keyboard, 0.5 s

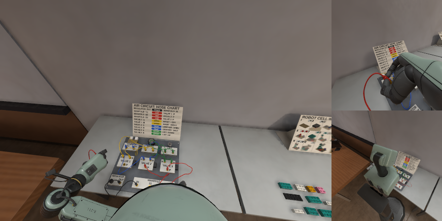R -388 649 295, -35 70 63, 77 -17 61, 0, tips 23 42 128, 25 67 130, 8 54 76, -13 52 68. Base. Head 3 44. Camera 889, 0 70 72, 100 0 0

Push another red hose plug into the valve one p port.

> d66 f96 w34 i2 e11 j11
